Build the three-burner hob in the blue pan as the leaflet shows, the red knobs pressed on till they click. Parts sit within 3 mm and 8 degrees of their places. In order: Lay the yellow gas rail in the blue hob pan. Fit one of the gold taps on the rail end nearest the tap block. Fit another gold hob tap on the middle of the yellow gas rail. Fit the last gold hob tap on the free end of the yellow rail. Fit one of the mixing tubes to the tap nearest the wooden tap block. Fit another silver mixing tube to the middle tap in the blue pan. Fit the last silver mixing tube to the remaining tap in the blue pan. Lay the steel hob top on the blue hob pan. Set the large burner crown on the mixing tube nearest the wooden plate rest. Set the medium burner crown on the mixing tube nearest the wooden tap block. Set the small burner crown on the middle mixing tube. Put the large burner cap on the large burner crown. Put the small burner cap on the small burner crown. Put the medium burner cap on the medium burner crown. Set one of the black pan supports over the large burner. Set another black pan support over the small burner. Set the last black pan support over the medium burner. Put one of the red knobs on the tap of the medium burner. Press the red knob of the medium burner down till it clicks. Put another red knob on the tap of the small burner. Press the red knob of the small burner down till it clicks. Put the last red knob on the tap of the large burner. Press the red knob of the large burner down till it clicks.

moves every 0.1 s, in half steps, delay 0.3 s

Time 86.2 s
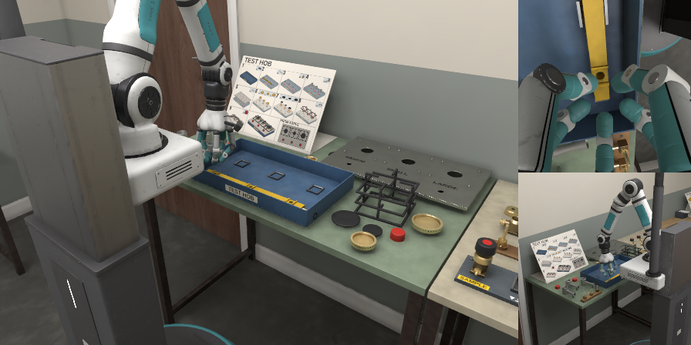C528 R464640532490599486401492512030t500477646i522493645m513518645r487518645l479493645e450490494

R416492551506484502500t500500501i499500501m500500501r500500501l499500501
R414492553504484502500t500501500i499500500m500499500r501499500l501500500
R414492553504484502500t500502499i497501499m498498499r502497499l503501499
R414492551506484502500t500499501i501500501m501502501r499501501l497499501
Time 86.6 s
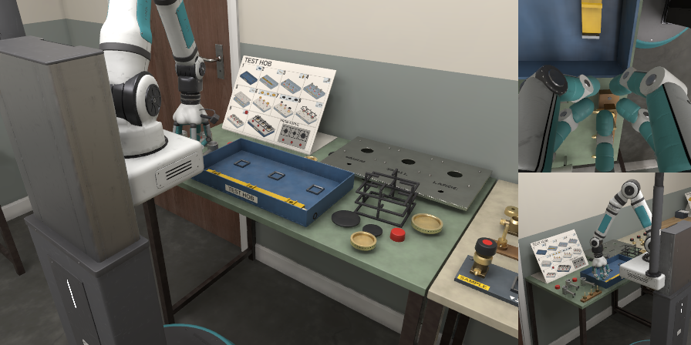C528 R446639543492599488400492500024t500479645i520494645m511516645r488516645l482494645e441490497

R416492551506482502500t500498501
R416492551504484502500
R418492549504484502500
R435500540504488502500
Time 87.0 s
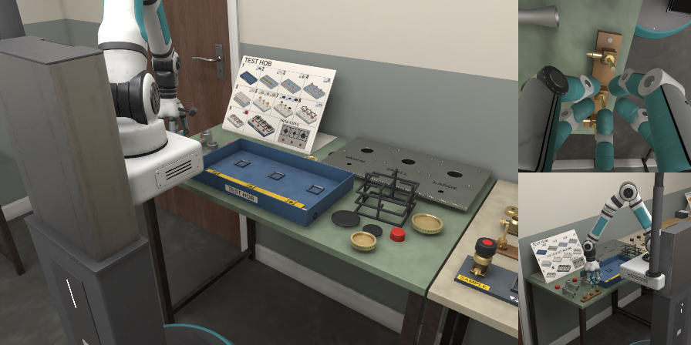C528 R427637555493599490401492487025t500479646i520494646m512516646r488516646l482494645e433492501

R461518523504492502500
R484522507
hold
R500500498
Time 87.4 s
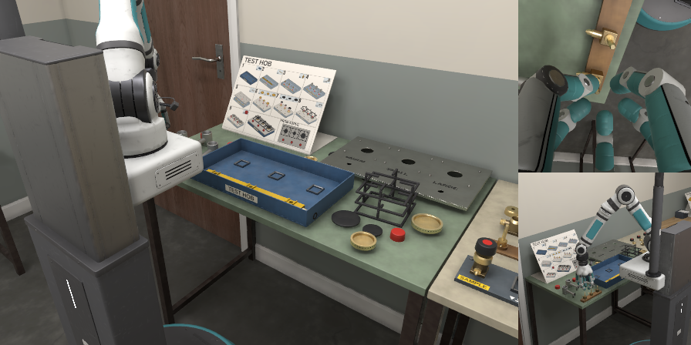C528 R411637565494599491403492477029t500477646i521493647m513518646r487518647l479493646e426495506

R502498498500500500500
hold
hold
R500516500
R500532502
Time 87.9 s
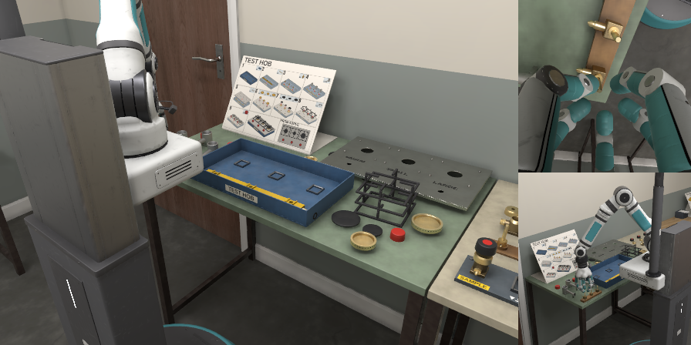C528 R410640566493599492403492475029t500477646i521493647m513518646r487518647l479493646e424497509

R502538502
R502536500
R500536498
R500532498
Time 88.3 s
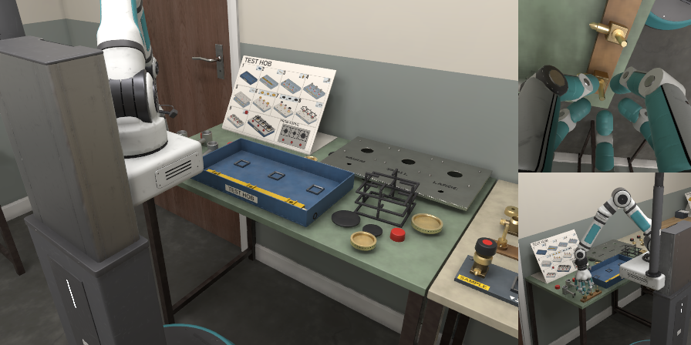C528 R410645566494599491403492475029t500477646i521493647m513518646r487518647l479493646e424499512

R500518498
hold
hold
Rt500501500i498501500m499499500r501498500l501501500
